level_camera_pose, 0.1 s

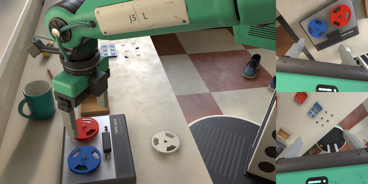R -70 217 1032, 0 100 0, 44 0 90, 110. L -101 389 415, -1 100 0, 47 0 88, 92. Camera 576, 0 62 79, 100 -1 0
R482554508500600500544500590110 L475597354499600500547500588092

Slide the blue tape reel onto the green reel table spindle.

done
